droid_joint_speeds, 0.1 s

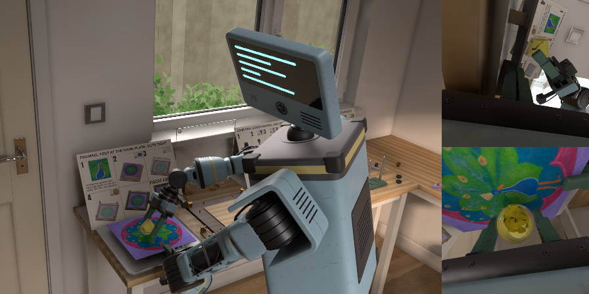R joints 74 29 -77 68 85 -48 -36, 597 -121 81, 24 50 -83, -90 43 0, 59. L joints 62 1 -115 59 -62 -60 47, 504 -95 36, 86 -51 0, 0 0 100, 2. Torso joints 483. Base. Camera -225 1165 1051, 37 -85 -38, -90 -43 8

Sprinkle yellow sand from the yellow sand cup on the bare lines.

[-0.21, 0.09, 0.23, -0.01, 0.32, 0.21, -0.43, 0.48, 0.00, 0.00, 0.00, 0.00, 0.00, 0.00, 0.00, 1.00, 0.000, 0.000, 0.000, 0.00]
